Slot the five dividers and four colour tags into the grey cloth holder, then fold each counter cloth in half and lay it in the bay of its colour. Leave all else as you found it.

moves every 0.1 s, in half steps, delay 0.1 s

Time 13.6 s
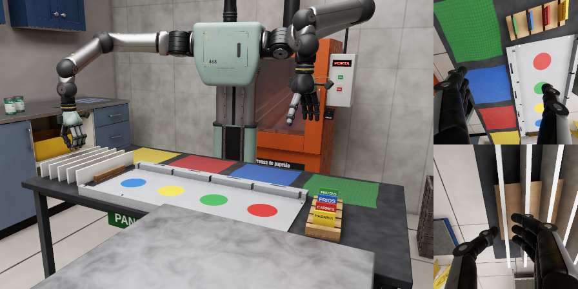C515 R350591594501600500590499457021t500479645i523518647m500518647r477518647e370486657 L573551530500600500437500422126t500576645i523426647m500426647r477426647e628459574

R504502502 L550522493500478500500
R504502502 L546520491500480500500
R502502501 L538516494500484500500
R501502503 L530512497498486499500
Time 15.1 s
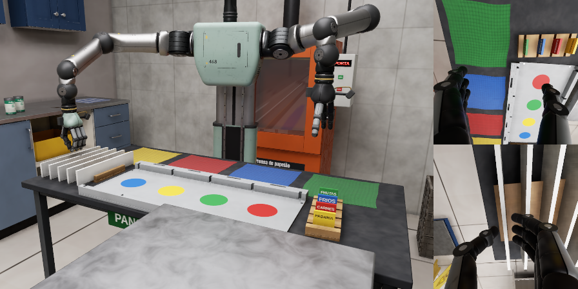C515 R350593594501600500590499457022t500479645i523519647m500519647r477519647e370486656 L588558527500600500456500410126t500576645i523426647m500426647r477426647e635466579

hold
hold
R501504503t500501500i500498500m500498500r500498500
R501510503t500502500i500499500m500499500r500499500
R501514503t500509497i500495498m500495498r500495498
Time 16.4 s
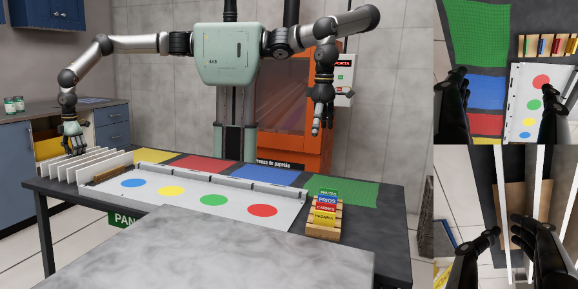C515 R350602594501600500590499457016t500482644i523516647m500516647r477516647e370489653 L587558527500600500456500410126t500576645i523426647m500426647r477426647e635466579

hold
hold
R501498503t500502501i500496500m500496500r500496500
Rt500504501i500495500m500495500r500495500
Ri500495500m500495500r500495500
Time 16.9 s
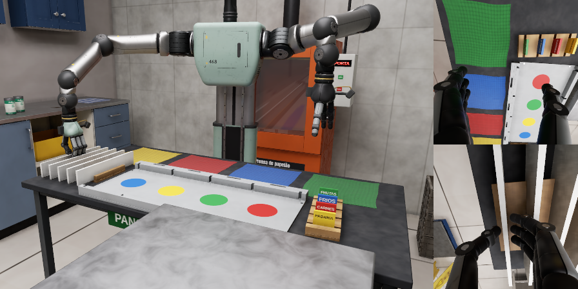C515 R350602594501600500590499457014t500483645i523515647m500515647r477515647e370489653 L587558527500600500456500410126t500576645i523426647m500426647r477426647e635466579

Rt500506500i500495500m500495500r500495500
Rt500506500i500495500m500495500r500495500
Rt500506500i500494500m500494500r500494500
Rt500507497i500497498m500496498r500496498
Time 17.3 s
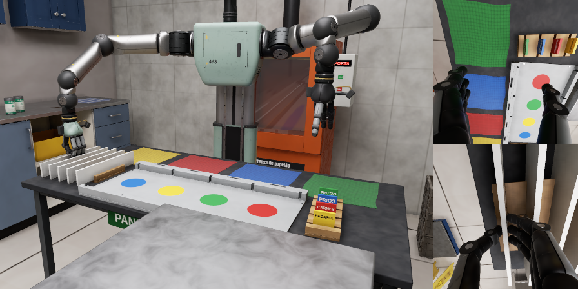C515 R350602594501600500590499457005t500487646i523510647m500510647r477510647e370489653 L587558527500600500456500410126t500576645i523426647m500426647r477426647e635466579

Rt500519490i500491495m500491495r500490495
Rt500530481i500485492m500485492r500485492
Rt500532478i500482491m500482491r500482491
Rt500531479
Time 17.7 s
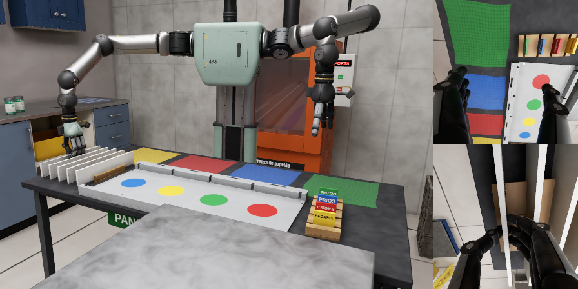C515 R350602594501600500590499457002t500489645i523509646m500509646r477509647e370489653 L587558527500600500456500410126t500576645i523426647m500426647r477426647e635466579

Rt500531480
Rr500481491
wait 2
R499488502
R502478501
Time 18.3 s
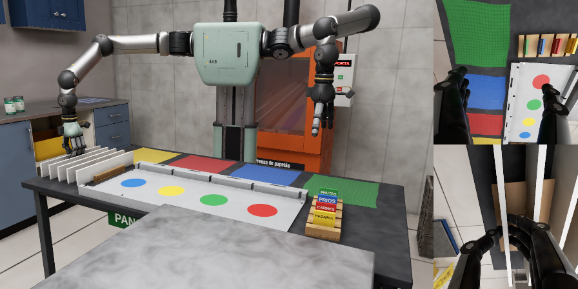C515 R350602594501600500590499457001t500490644i523509646m500509646r477509647e370489653 L587558527500600500456500410126t500576645i523426647m500426647r477426647e635466579

R502474501
R501472503
R501462503
R503452499
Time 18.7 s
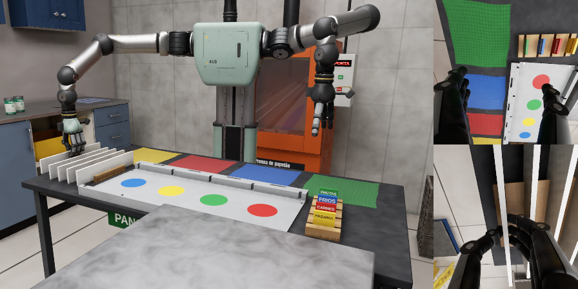C515 R350598594501600500590499457001t500490644i523509646m500509646r477509647e370488655 L587558527500600500456500410126t500576645i523426647m500426647r477426647e635466579

R509438495
R519432489
R542448474
R564474460
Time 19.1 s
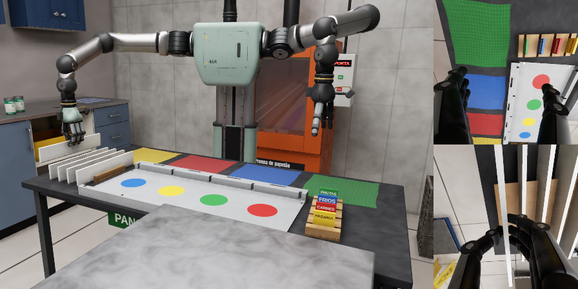C515 R351585592500600500590499457001t500490644i523509646m500509646r477509647e369485658 L587558527500600500456500410126t500576645i523426647m500426647r477426647e635466579

R575488452
R575496452
R574498453
R575498454
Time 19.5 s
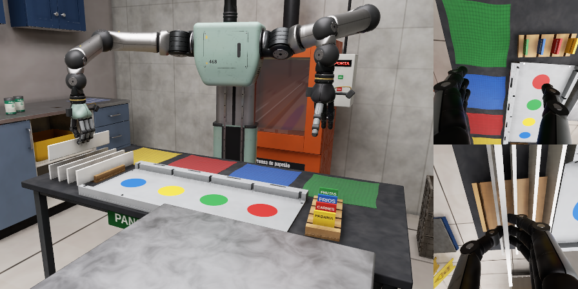C515 R366582583500600500590500457001t500490644i523509646m500509646r477509647e370484651 L587558527500600500456500410126t500576645i523426647m500426647r477426647e635466579

R576498452
R575498454501500498500
R575498454e516492439
R574498453
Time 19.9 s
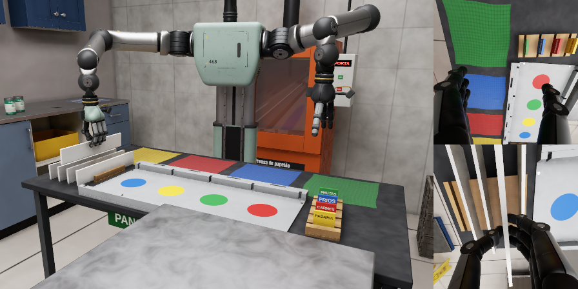C515 R382582573500600501590500457001t500490644i523509646m500509646r477509647e373484640 L587558527500600500456500410126t500576645i523426647m500426647r477426647e635466579

R574496453
R572502457
R559520464
R543538474
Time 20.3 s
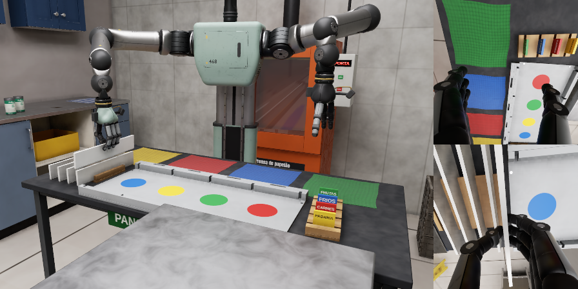C515 R398582563500600501590500457001t500490644i523509646m500509646r477509647e378483627 L588558527500600500456500410126t500576645i523426647m500426647r477426647e635466579

R522546486
R507540499
R500530504498500499500
R498520504
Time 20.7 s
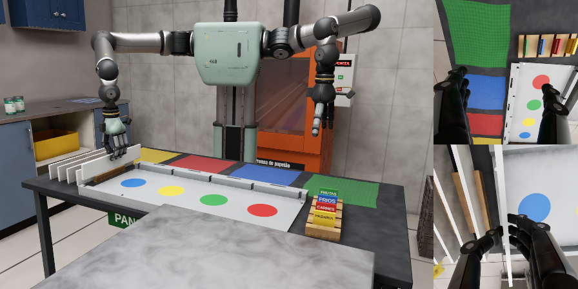C515 R404592559500600501590500457001t500490644i523509646m500509646r477509647e381488620 L588558527500600500456500410126t500576645i523426647m500426647r477426647e635466579

R499510502
hold
hold
Rt500530481m500481491r500481490
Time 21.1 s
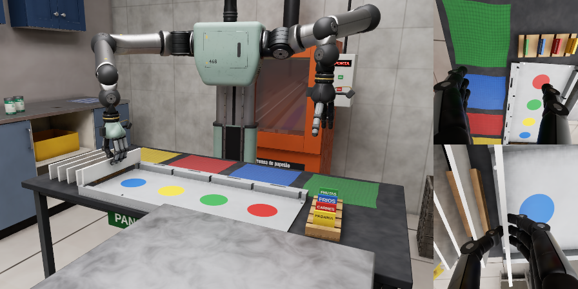C515 R404595559501600501590500457001t500490644i523509646m500509646r477509647e381490620 L588558527500600500456500410126t500576645i523426647m500426647r477426647e635466579

hold
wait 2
R498498504
hold
hold
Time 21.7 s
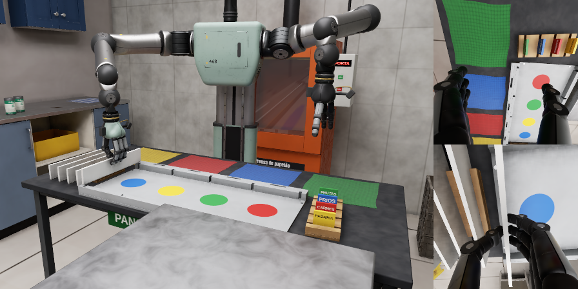C515 R404595559501600501590500457001t500490644i523509646m500509646r477509646e381490620 L588558527500600500456500410126t500576645i523426647m500426647r477426647e635466579

hold
R510494498
R520492492
R536488482e518492467
R549486477
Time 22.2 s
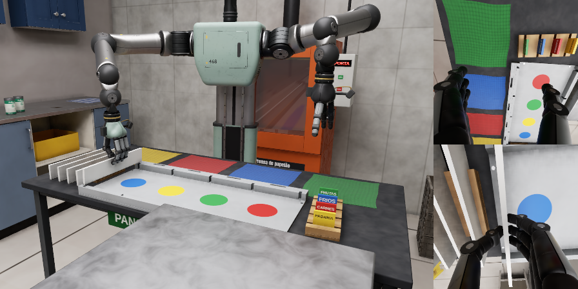C515 R406594558501600500590499457001t500490644i523509646m500509646r477509646e382490619 L588558527500600500456500410126t500576645i523426647m500426647r477426647e635466579

R566486470
R574490467
R577494464499500497500
R577498464
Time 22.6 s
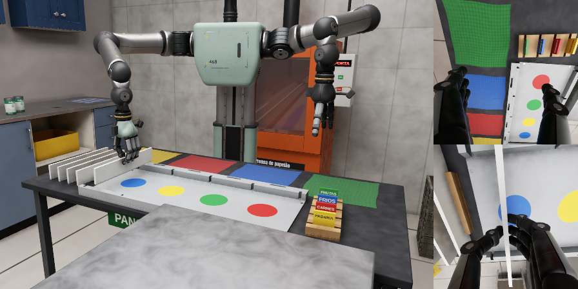C515 R419592551501600501590500457001t500490644i523509646m500509646r477509646e388489610 L588558527500600500456500410126t500576645i523426647m500426647r477426647e635466579

R575498465
R577498464499500497500e553504446
R577498464
R577496464
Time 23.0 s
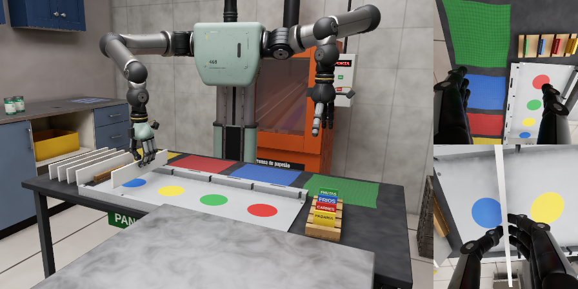C515 R436592543502600501590498457001t500490644i523509646m500509646r477509646e398491599 L588558527500600500456500410126t500576645i523426647m500426647r477426647e635466579

R577496464496498498500
R577498464497498496500
R575500465
R575498465
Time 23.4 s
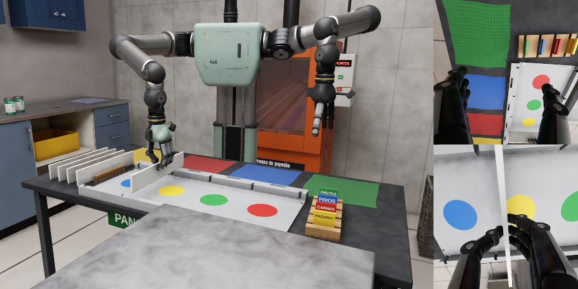C515 R453592534504600500590496457001t500490644i523509646m500509646r477509646e410493590 L588558527499600500456500410126t500576645i523426647m500426647r477426647e635466579

R577500464498500499500e578506462
R575506465e580510468
R563510471498500499500e576510472
R553510477
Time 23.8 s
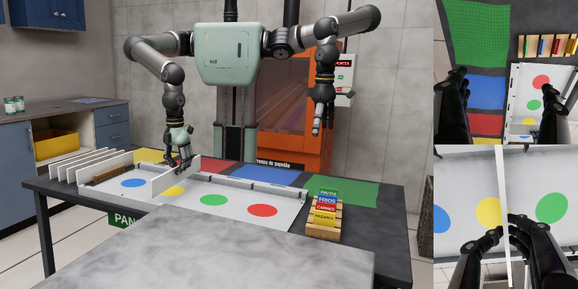C515 R472593525504600499590496457001t500490644i523509646m500509646r477509646e430495581 L588558527499600500456500410126t500576645i523426647m500426647r477426647e635466579

R539506483
R522504491
R508500497
hold
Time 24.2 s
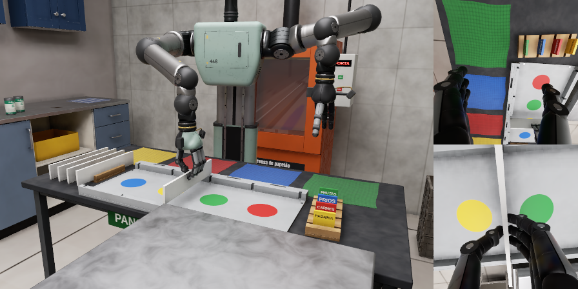C515 R479595522504600499590496457001t500490644i523509646m500509646r477509646e437496579 L588558527499600500456500410126t500576645i523426647m500426647r477426647e635466579

hold
hold
hold
R499498502499500497500
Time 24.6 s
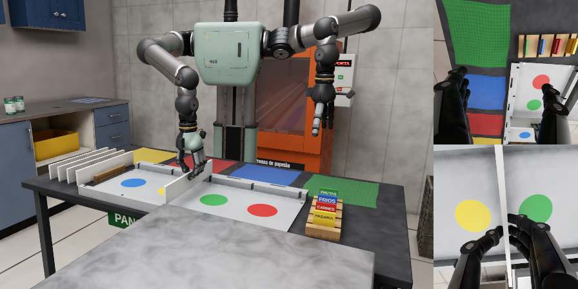C515 R480595521504600499590496457001t500490644i523509646m500509646r477509646e438496579 L588558527499600500456500410126t500576645i523426647m500426647r477426647e635466579

R499500502
R496502503499500497500
hold
R498500504498500499500
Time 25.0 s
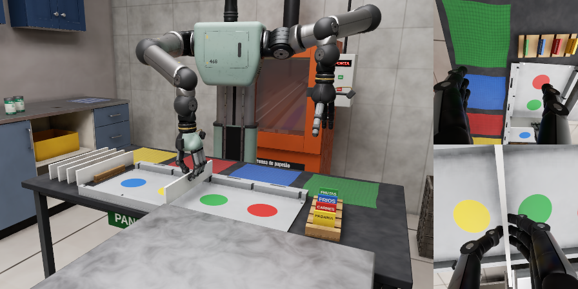C515 R479596521506600499590494457001t500490644i523509646m500509646r477509646e437497579 L588558527499600500456500410126t500576645i523426647m500426647r477426647e635466579

R501502503t500529482i500481491
R499504502
R498502504
R498502504
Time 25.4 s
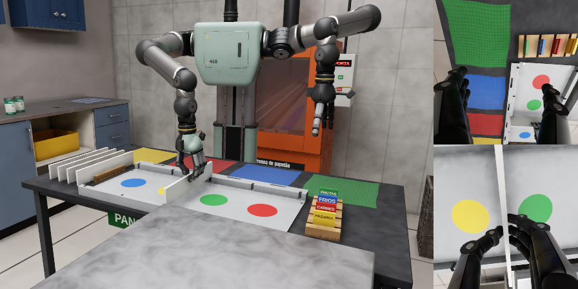C515 R480597521506600498590493458001t500490644i523509646m500509646r477509646e437497580 L588558527499600500456500410126t500576645i523426647m500426647r477426647e635466579

R498502504
hold
hold
hold
R499502502
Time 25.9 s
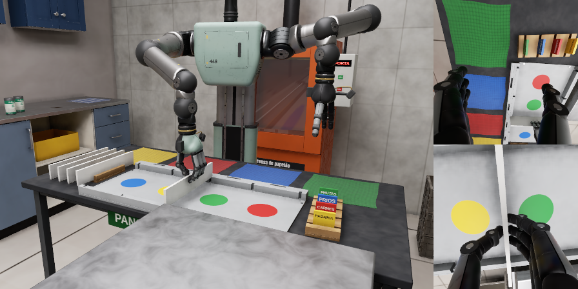C515 R480597521506600498590493458001t500490644i523509646m500509646r477509646e437498580 L588558527499600500456500410126t500576645i523426647m500426647r477426647e635466579

R498506504
R498506504
R498506504
R498508504
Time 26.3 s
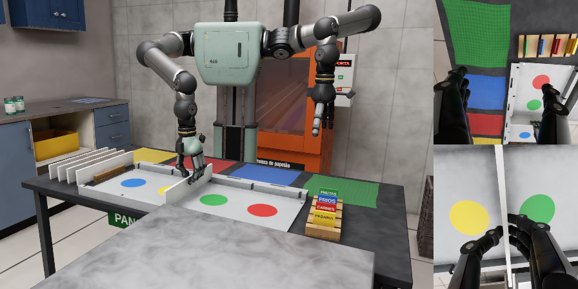C515 R480599521506600498590493458001t500490644i523509646m500509646r477509646e437499580 L588558527499600500456500410126t500576645i523426647m500426647r477426647e635466579

R498508504
R498506504
R498506504
R498506504
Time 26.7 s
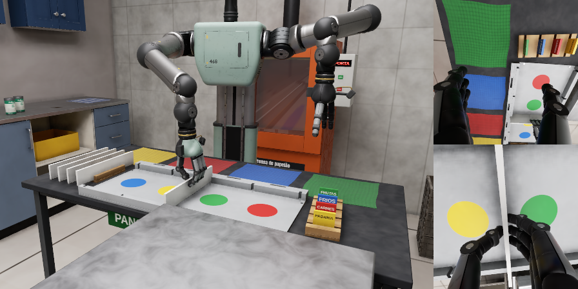C515 R480601521506600498590493458001t500490644i523509646m500509646r477509646e438500580 L588558527499600500456500410126t500576645i523426647m500426647r477426647e635466579

R498506504
R498506504
R498510504499500502500
hold
